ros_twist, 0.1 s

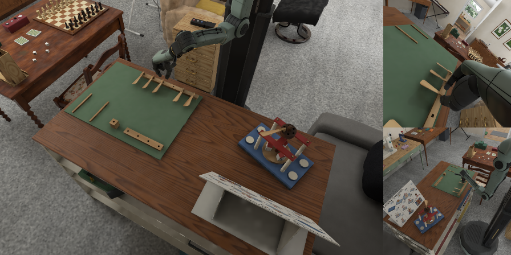R 419 -277 975, -1 1 -100, -8 -100 -1, 8, tips 19 37 148, 21 75 150, 8 52 90, -13 48 79. Base. Camera 1226 194 1851, -53 -20 -82, -38 92 2

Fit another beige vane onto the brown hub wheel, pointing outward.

twist: {linear: {x: -0.017, y: -0.032, z: -0.062}, angular: {x: 0.00, y: 0.00, z: 0.00}}
gripper: {position: 0.007}
thumb: {thumb_x: 0.000, thumb_y: 0.000, thumb_z: 0.000}
index: {index_x: 0.000, index_y: 0.000, index_z: 0.000}
middle: {middle_x: 0.000, middle_y: 0.000, middle_z: 0.000}
ring: {ring_x: 0.000, ring_y: 0.000, ring_z: 0.000}
cmd_vel: {linear: {x: 0.000, y: 0.000}, angular: {z: 0.00}}
